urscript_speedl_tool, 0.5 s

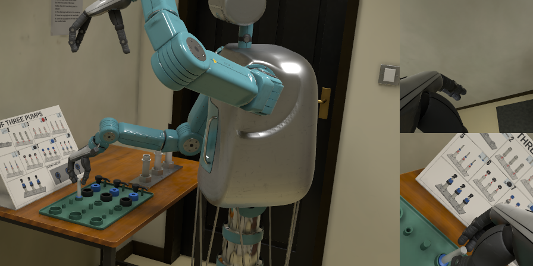R -373 684 1808, 0 100 0, -92 -1 39, 19, tips 15 30 124, 21 64 126, 4 64 125. L -221 156 1294, 0 100 0, 99 0 11, 96, tips 15 12 123, 21 -106 124, 4 -106 125. Base. Camera 761, 2 26 97, 100 -7 0

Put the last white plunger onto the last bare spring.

speedl(in_tool([0.000, 0.000, 0.000, 0.00, 0.00, 0.00]), a=5) # right
rq_move(252) # right
set_thumb([0.000, 0.018, 0.000]) # right
set_index([0.000, -0.022, 0.000]) # right
set_middle([0.000, -0.018, 0.000]) # right
speedl(in_tool([0.000, 0.000, 0.000, 0.00, 0.00, 0.00]), a=5) # left
rq_move(0) # left
set_thumb([0.000, 0.000, 0.000]) # left
set_index([0.000, 0.000, 0.000]) # left
set_middle([0.000, 0.000, 0.000]) # left
set_base([0.000, 0.000, 0.000])
